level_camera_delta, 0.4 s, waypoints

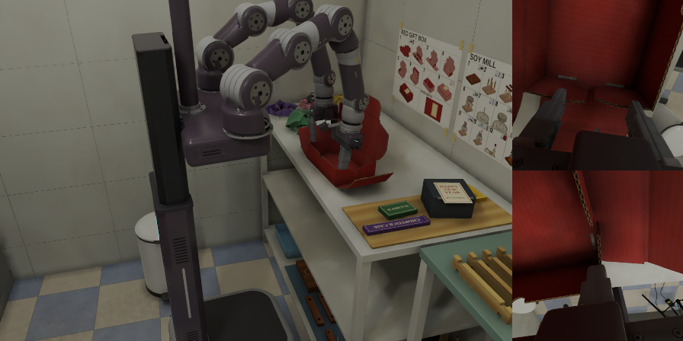R 265 690 1321, -12 99 -4, 31 0 -95, 0. L 232 690 1557, 1 99 -11, -95 -2 -30, 74. Base. Camera 768, -2 47 88, 100 3 0

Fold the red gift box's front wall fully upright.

R505475491503500500501 L494509497500500498499 B500500500
